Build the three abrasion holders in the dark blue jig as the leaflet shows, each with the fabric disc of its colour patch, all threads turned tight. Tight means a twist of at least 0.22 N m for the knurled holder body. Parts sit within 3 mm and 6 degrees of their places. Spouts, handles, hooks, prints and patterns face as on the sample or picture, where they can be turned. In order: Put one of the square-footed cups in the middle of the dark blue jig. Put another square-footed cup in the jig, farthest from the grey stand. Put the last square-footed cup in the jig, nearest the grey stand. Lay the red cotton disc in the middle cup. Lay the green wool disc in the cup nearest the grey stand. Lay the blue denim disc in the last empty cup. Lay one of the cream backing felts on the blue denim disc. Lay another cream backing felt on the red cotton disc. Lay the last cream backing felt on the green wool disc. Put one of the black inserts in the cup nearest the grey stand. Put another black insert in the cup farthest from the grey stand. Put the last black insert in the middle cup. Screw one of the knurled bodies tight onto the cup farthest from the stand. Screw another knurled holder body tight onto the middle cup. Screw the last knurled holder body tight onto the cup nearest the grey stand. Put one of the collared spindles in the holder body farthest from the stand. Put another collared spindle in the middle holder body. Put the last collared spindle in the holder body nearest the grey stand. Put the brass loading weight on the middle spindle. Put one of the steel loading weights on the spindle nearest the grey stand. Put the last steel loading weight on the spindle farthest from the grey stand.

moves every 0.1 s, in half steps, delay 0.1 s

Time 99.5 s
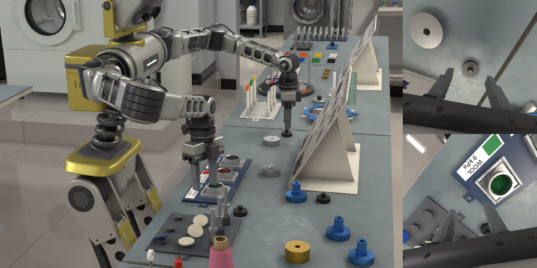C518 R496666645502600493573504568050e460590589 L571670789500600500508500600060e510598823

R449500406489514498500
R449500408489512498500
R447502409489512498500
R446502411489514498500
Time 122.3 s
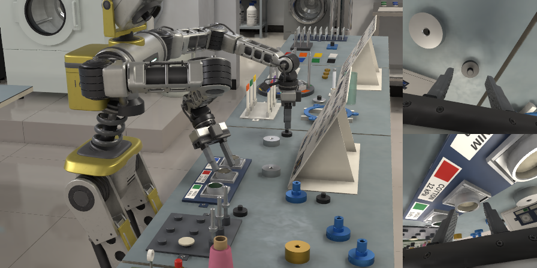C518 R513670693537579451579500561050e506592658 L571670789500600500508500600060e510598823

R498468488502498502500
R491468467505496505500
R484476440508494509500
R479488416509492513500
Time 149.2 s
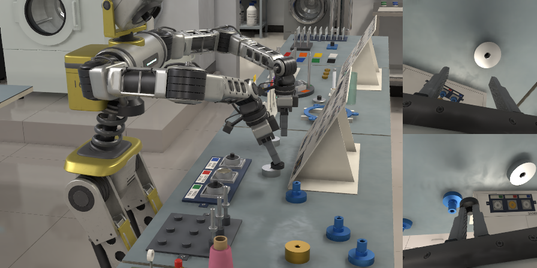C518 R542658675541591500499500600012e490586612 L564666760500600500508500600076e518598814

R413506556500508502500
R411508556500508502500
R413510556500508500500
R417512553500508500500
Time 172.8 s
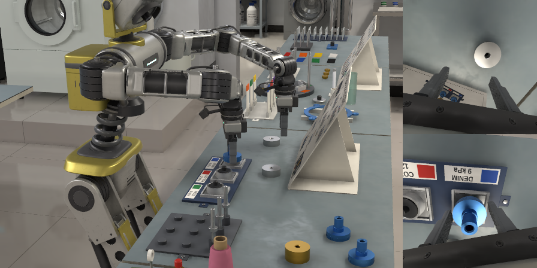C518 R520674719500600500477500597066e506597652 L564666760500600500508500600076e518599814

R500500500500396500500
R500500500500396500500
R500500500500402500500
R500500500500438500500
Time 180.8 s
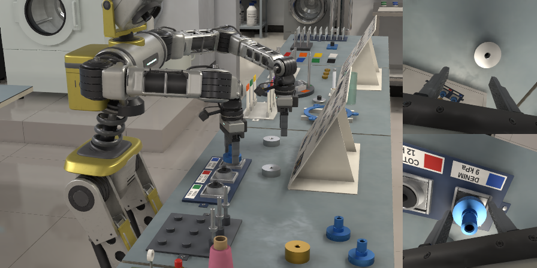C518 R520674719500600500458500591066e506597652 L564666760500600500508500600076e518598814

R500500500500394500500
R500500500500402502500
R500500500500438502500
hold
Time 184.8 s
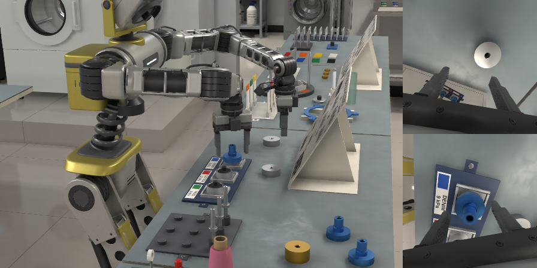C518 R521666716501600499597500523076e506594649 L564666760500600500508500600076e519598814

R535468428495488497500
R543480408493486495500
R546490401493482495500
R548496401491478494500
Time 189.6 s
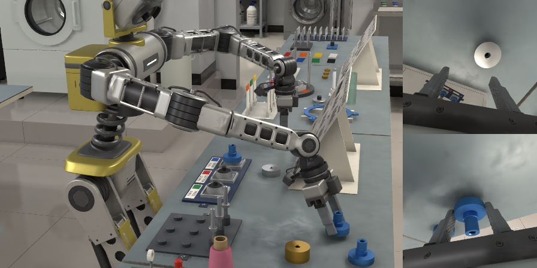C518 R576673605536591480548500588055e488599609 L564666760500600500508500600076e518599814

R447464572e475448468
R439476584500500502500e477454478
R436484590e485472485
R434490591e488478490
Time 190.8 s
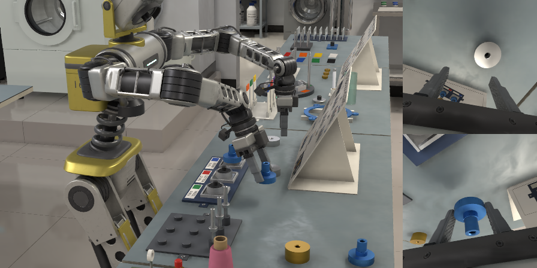C518 R536663660536591481548500588055e488586610 L564666760500600500508500600076e518599814

R436490590
R436492590
R436498590
R438504588
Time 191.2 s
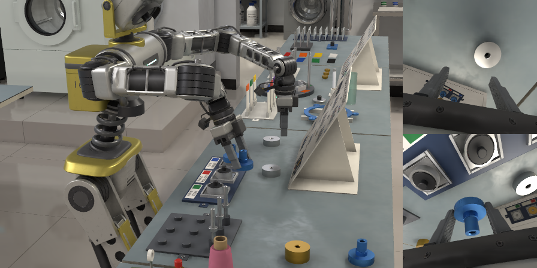C518 R522661680535591481548500588055e497587623 L564666760500600500508500600076e518599814

R445516574
R456526558
R476532533
R493530514
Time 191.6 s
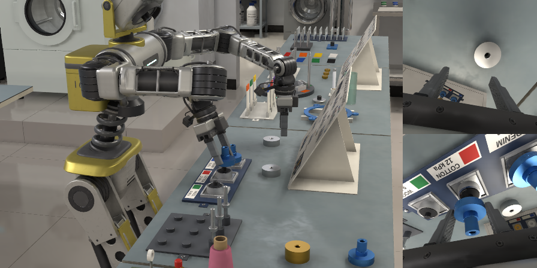C518 R512666692535591481548500588055e503592635 L564666760500600500508500600076e518599814

R498518502
R500506500
hold
hold
R502508500498500498500
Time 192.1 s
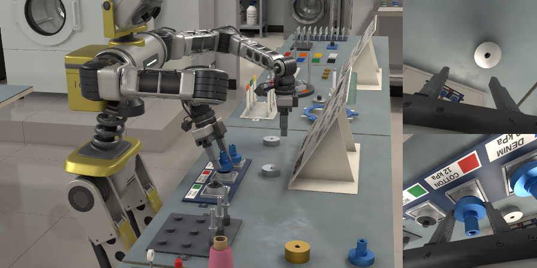C518 R512668693535592481548500588055e503594636 L564666760500600500508500600076e518599814

R502516500
R500518500
R500514500
R500508500
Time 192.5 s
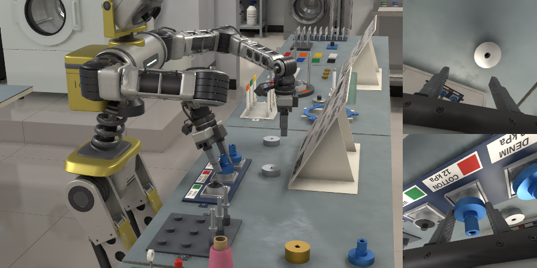C518 R513672693536591480548500588055e503596637 L564666760500600500508500600076e518599814

hold
hold
R500504500500500500520
hold
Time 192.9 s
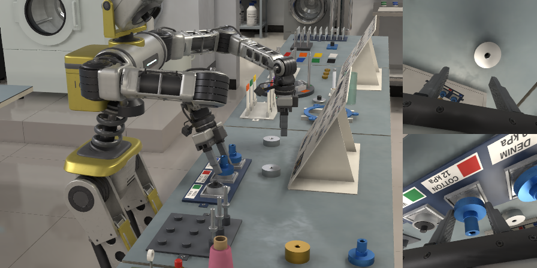C518 R513672693536591480548500588073e503596637 L564666760500600500508500600076e518599814

hold
hold
R500500500503500505500
R500502500509500513500
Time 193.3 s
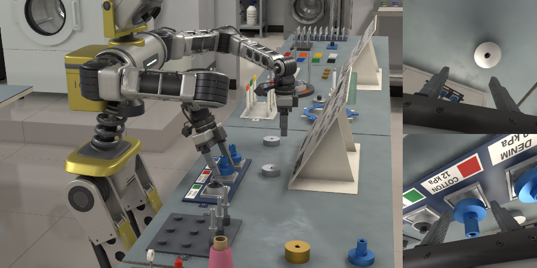C518 R513672693534592481548500588075e503596637 L564666760500600500508500600076e518599814

R500502498512500520500
R500502498513500526500
R500502500516500529500
R500502500516500529500
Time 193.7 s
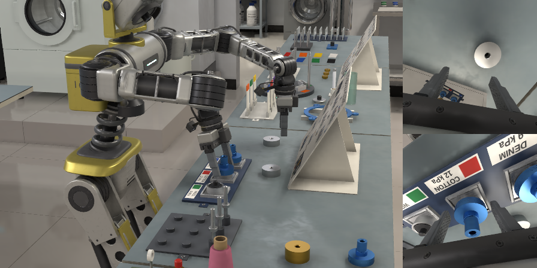C518 R513673692518598490548500588075e500597629 L564666760500600500508500600076e518599814

R500502500516500527500
R498500500513500524500
R498500500509500516500
hold
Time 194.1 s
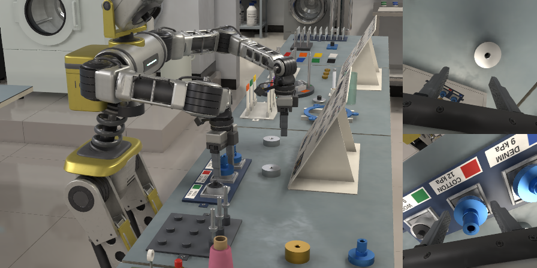C518 R512673692501600499548500588075e498599625 L564666760500600500508500600076e518599814

hold
R500500500500500500500
hold
hold
R500500500500500500475
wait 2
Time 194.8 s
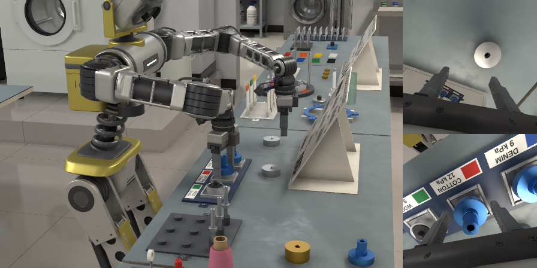C518 R512673693500600500548500588058e498599624 L564666760500600500508500600076e518599814

hold
hold
R500500498500500500493
R500500498500524500504
R500500498500568500500e500500502
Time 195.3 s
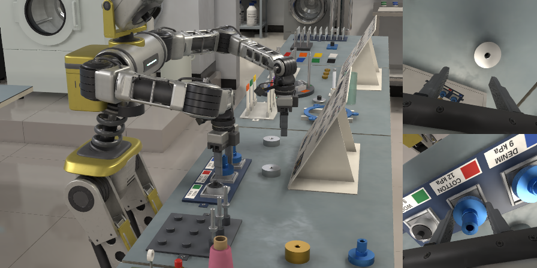C518 R512673693500600500553500585055e498599624 L564666760500600500508500600076e518599814

R500500498500600500500
R500500498500610500500
R500500498500612500500
R500502498498614500500
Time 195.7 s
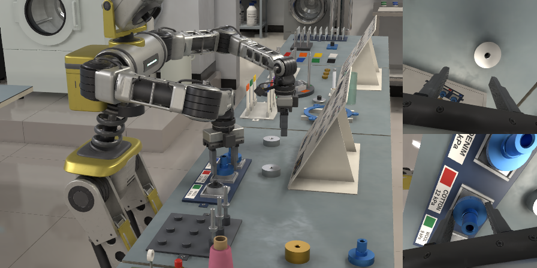C518 R512673693500600500597500524055e498601624 L564666760500600500508500600076e518599814

R500502498498614500500
R497500496498612498500
R497500496500612498500
R497502496500612500500
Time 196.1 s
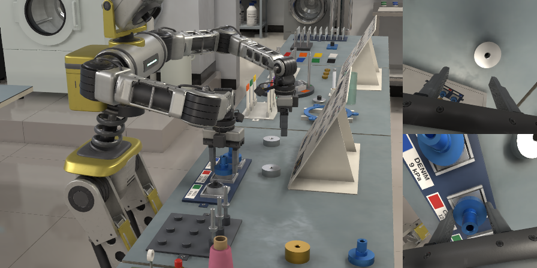C518 R513673693500600500584500445055e497605623 L564666760500600500508500600076e518599814

R497502496500612500500
R498502498498612500500
R498502498498612500500
R498502498500612500500
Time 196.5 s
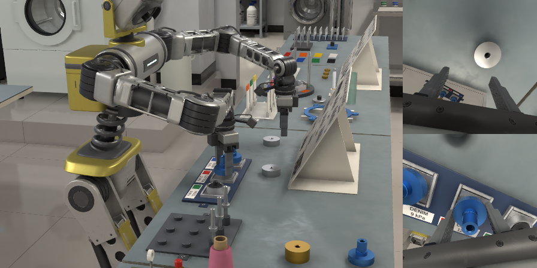C518 R513673693500600500517500401055e496609623 L564666760500600500508500600076e518599814

R498502498500612500500
R498502498498612502500e496514501
R498502498498612502500
R498500498498612500500
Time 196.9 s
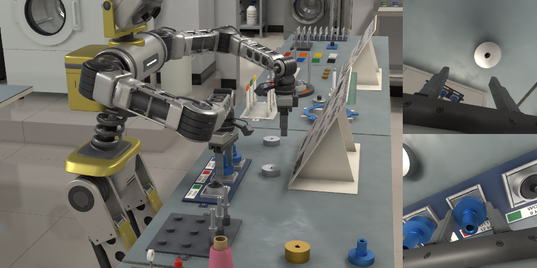C518 R513673692500600500431500427055e494613623 L564666760500600500508500600076e518599814

R498500498498612500500
R498500498500612500500
R498500500500586500500
R498500500498542502500
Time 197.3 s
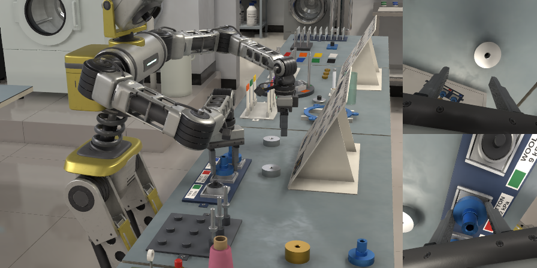C518 R513673692500600500401500484055e493618623 L564666760500600500508500600076e518599814

hold
R498500500500502500500
hold
hold
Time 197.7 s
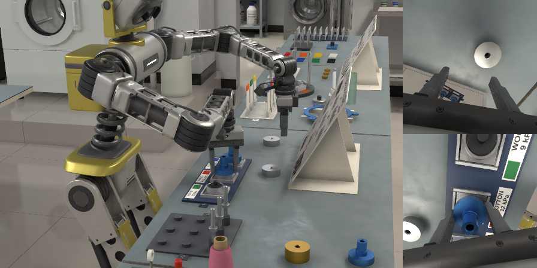C518 R513673692500600500401500489055e493618623 L564666760500600500508500600076e518599814

R498500500500498502510
hold
R500500500500500500500
hold
R500500500500476500500
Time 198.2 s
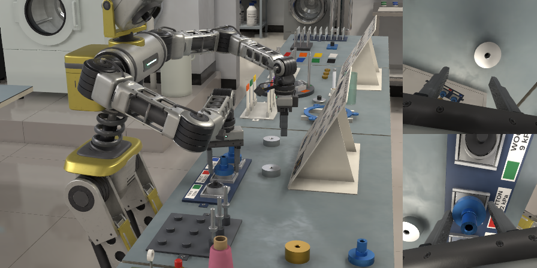C518 R512673692500600500401500489065e493618623 L564666760500600500508500600076e518599814

R500500500500432500500
R500500500500400500500
R500500500500390500500
R500500500500390500500
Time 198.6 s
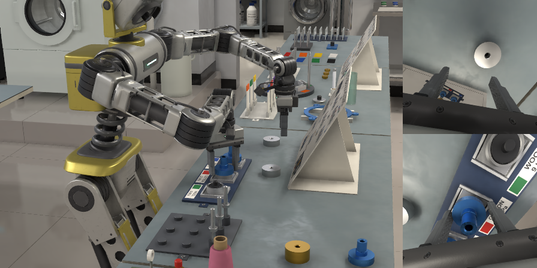C518 R512673692500600500420500440065e494615623 L564666760500600500508500600076e518599814

R500498500500390500500
R500500500500390500500e509472502
R500500500500390500500
R500500500500390500500
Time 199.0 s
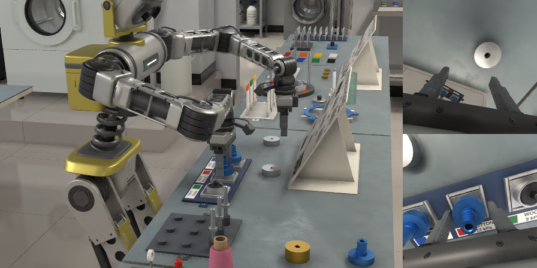C518 R512673692500600500488500401065e495609623 L564666760500600500508500600076e518598814

R500500500500390502500
R502500500500388502500
R500500500500388500500
R500500500500390500500
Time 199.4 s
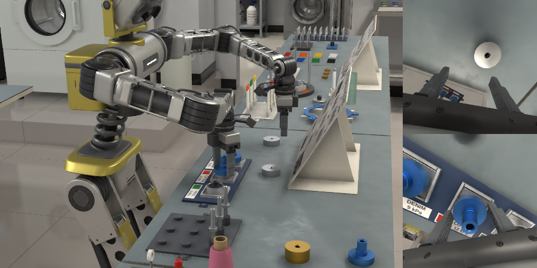C518 R512673692499600500565500424065e496606623 L564666760500600500508500600076e519598814

R500500500500390500500
R500500500500390500500
R500498500500390500500
R500500500500388502500
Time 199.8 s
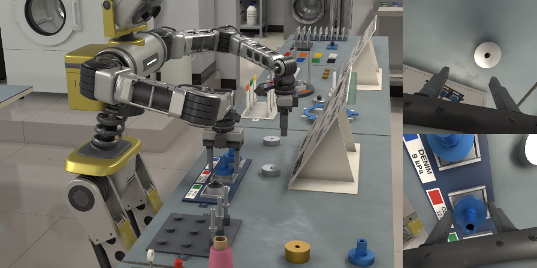C518 R512673692500600500600500494065e497602624 L564666760500600500508500600076e519598814

R500500500500388502500
R500500500500390500500
R498500500500390500500
R500500500500390500500
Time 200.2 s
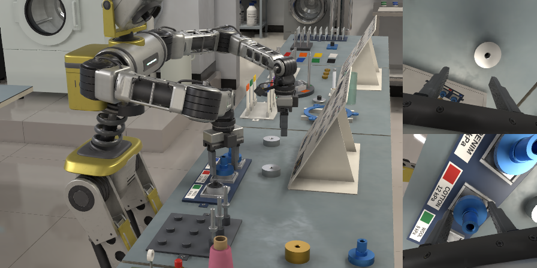C518 R512673692500600500572500569065e498600624 L564666760500600500508500600076e519598814

R502500500500390500500e505478507
R500500500500390502500
R500498500500390502500
R500498500500390500500
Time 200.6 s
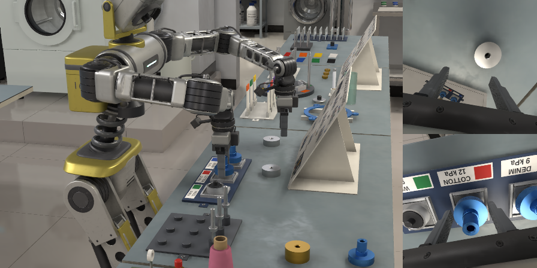C518 R512673692500600500499500600065e499596625 L564666760500600500508500600076e518599814

R500502500500388500500
R500502500500388500500
R500500500500390500500
R500498500500414500500
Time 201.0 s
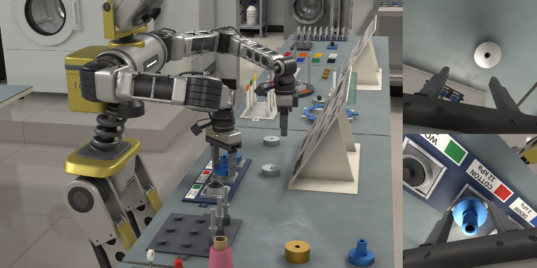C518 R512673692500600500426500568065e499594625 L564666760500600500508500600076e518599814

R500500500500456500500
hold
hold
hold
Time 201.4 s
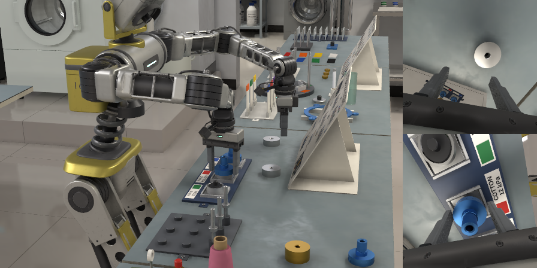C518 R512673692500600500410500543065e499594626 L564666760500600500508500600076e518599814

R500500500500502500487
hold
hold
R498500500500500500494
R498500500500524500500
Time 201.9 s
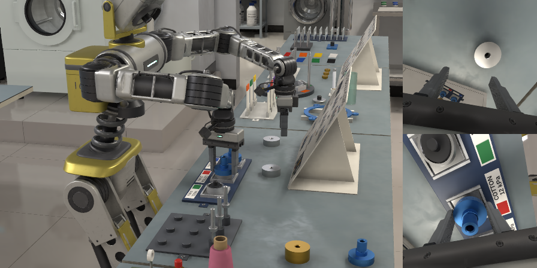C518 R512673692500600500410500544056e499594626 L564666760500600500508500600076e518599814

R498500500500568500494
R500500500500600500500
R500500500500610500500
R500500500500610500500
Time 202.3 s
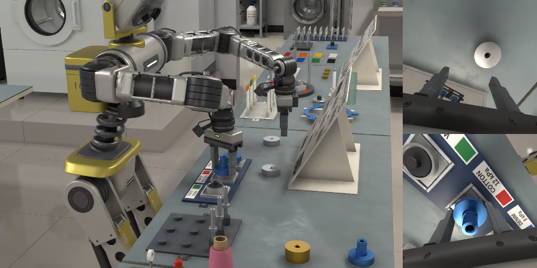C518 R512673692500600500444500583056e499596625 L564666760500600500508500600076e518599814

R500500500500612500500
R500500500500612500500
R500500500500612500500
R500500498500612500500e500502500
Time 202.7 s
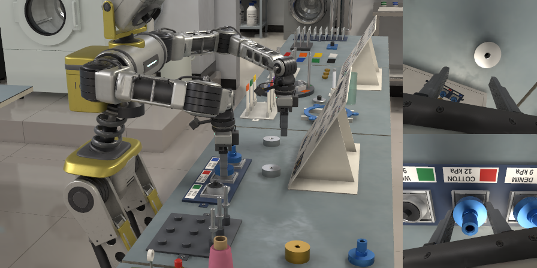C518 R512673693500600500533500594056e498599625 L564666760500600500508500600076e518599814

R500500498500612500500
R500500498498610500500
R500500498498610500500
R499500496498612500500
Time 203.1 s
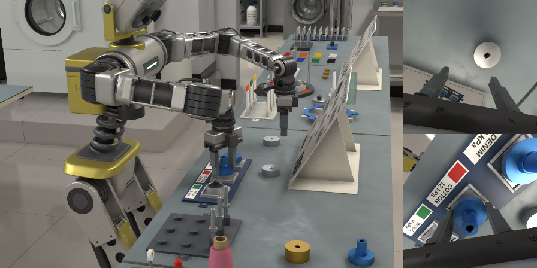C518 R512673693500600500587500550056e498600624 L564666760500600500508500600076e518600815

R499500496500612500500
R499500496498612500500
R499500496498612500500
R497500496498612500500
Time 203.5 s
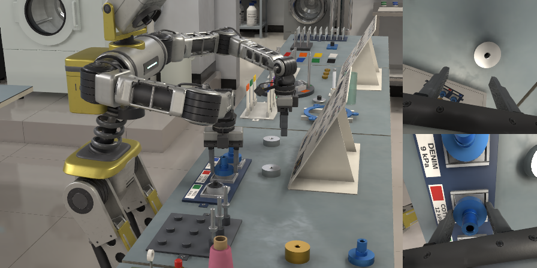C518 R513673693500600500595500470056e497604624 L564666760500600500508500600076e518600814

R497500496498612500500
R498500498498610500500
R498500498498610500500
R498500498500612500500
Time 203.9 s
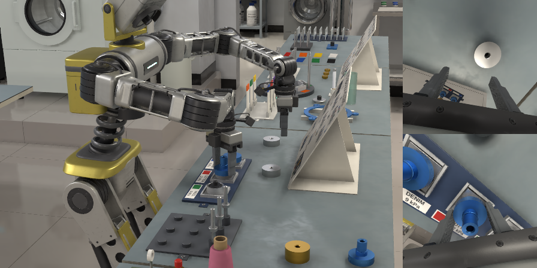C518 R513673693500600500543500410056e497607623 L564666760500600500508500600076e518600814

R498500498500612500500
R496500499500612500500
R496500499498612500500
R496500501498610500500
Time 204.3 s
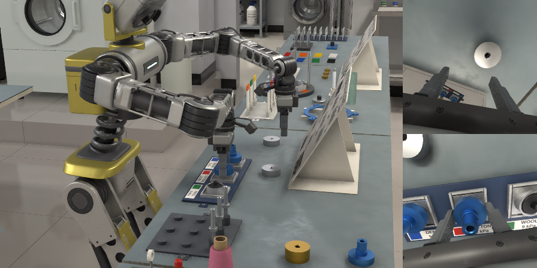C518 R513673692501600500463500407056e495611623 L564666760500600500508500600076e518600814

R496500501500610502500
R498500500500612502500
R498500500500612500500
R498500500500586500500
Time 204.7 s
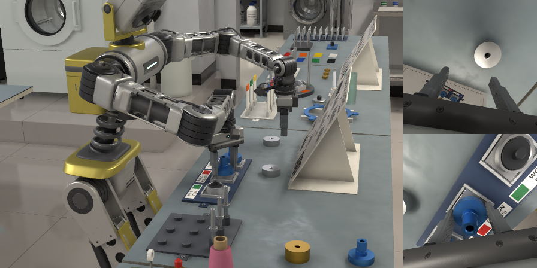C518 R513674692500600500403500474056e494616623 L564666760500600500508500600076e518600814

R498500500500542500500
hold
hold
R498500502500500500510
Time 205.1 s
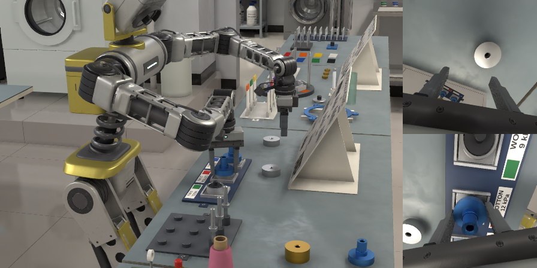C518 R513674692500600500400500492056e494617623 L564666760500600500508500600076e518600814

hold
hold
hold
R500500500500492500500
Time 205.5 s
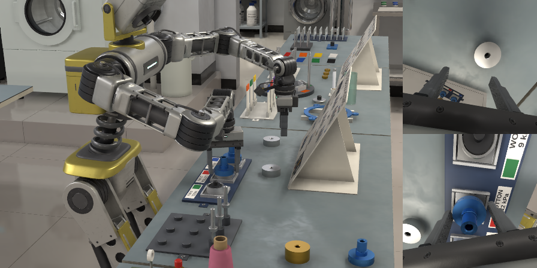C518 R512674693500600500400500492066e494618623 L564666760500600500508500600076e518600814

R500500500500454500500
R500500500500414500500
R500500500500392502500
R500500500500388502500
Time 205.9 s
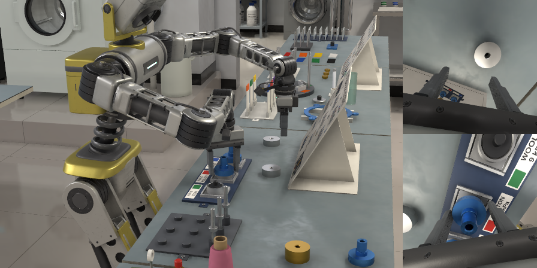C518 R512674692500600500412500452066e495615623 L564666760500600500508500600076e518600814

R502498500500388500500
R502500498500390500500
R500500500500390500500
R500500500500388500500
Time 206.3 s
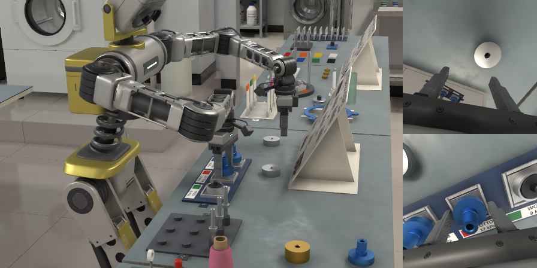C518 R512674692500600500476500403066e496611623 L564666760500600500508500600076e518600814

R500500500500388500500
R500500500500388500500e507474503
R500500500500388502500
R500498500500390502500
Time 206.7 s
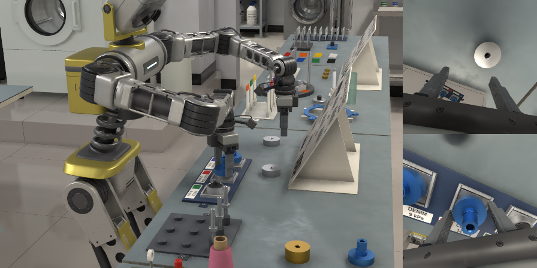C518 R512674692500600499563500423066e497606623 L564666760500600500508500600076e518600814

R500500500500390500500
R498500500500388500500
R500500500500388500500
R500500500500388502500
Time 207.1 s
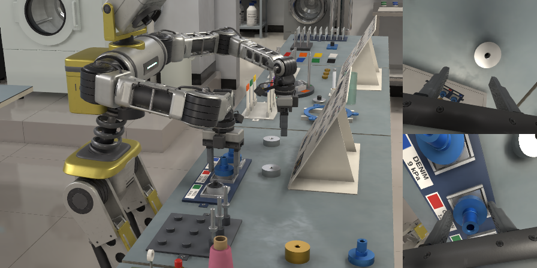C518 R512674692500600499599500483066e498603624 L564666760500600500508500600076e518600814

R500500500500388502500
R500500500500390500500
R500500500500390500500
R500500500500388500500
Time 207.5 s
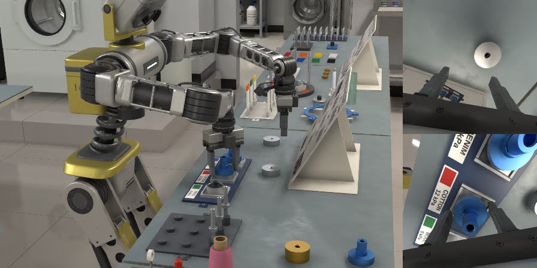C518 R512674692500600500579500561066e498601624 L564666760500600500508500600076e518600814

R500500500500388502500
R500500500500388502500
R500500500500388500500e503482504
R500500500500390500500
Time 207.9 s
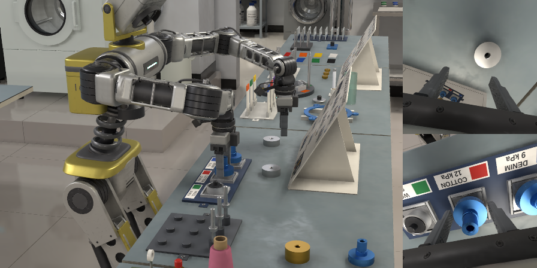C518 R512674693500600500509500600066e498598625 L564666760500600500508500600076e518600814

R500500500500390500500
R500500500500388500500
R500500500500388502500
R500500500500396502500
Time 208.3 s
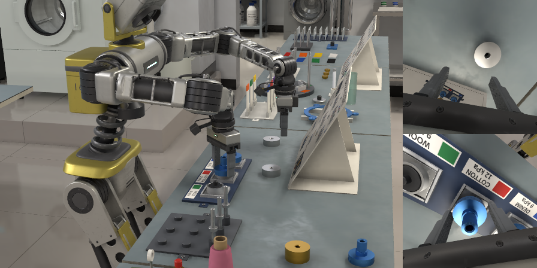C518 R512674692500600500433500574066e499596625 L564666760500600500508500600076e518600814

R500500500500434500500
hold
hold
R500500500500500500500
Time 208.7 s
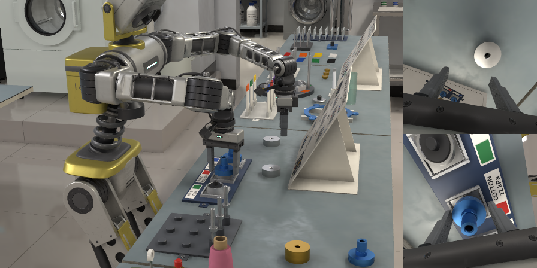C518 R512674692500600500410500543066e499596625 L564666760500600500508500600076e518600814

hold
R500500500500500500486
hold
R498500500500500500494
hold
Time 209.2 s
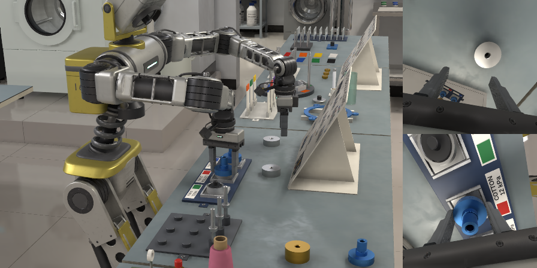C518 R512674692500600500410500543056e499596625 L564666760500600500508500600076e518600814

R498500500500508500500
R498500500500546500500
R498500500500586500500
R498500500500606500500
